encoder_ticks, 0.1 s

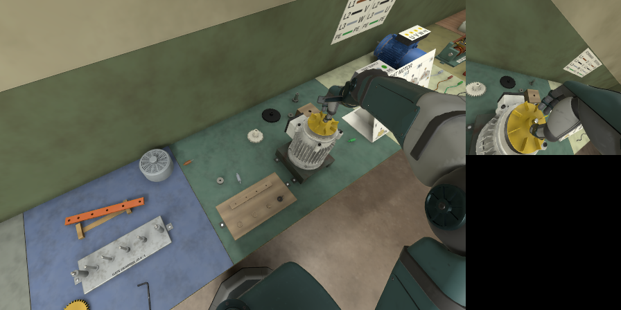R joints -46 31 86 26 0, 502 481 1088, 0 0 -100, 69 72 0, 32, tips 15 23 124, 21 70 125, 4 71 126. Torso joints 671. Base. Head 58 58. Camera -24 232 1609, 28 45 -85, 85 -53 0
1524,2403,3028,2340,2047,32,15,23,124,21,70,125,4,71,126,671,0,0,2048,2709,2707

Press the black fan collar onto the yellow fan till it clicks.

1523,2382,2999,2391,2047,32,15,23,124,21,71,125,4,71,126,671,0,0,2048,2708,2707
